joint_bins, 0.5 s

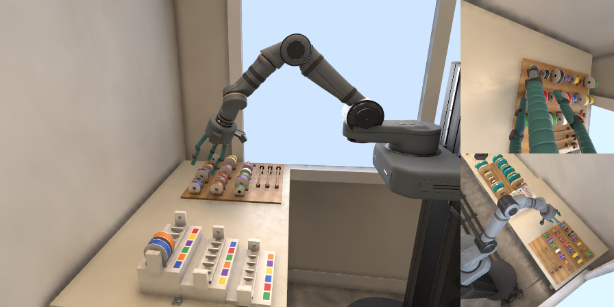R joints 1 -2 40 96 -45 25 -28, 745 -55 135, 44 -22 -87, 72 -49 49, 79. Torso joints 749. Base. Camera 432 1026 556, 19 -93 -32, -98 -19 -3

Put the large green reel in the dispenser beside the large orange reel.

161 134 142 107 135 123 88 157 128 128 128 128
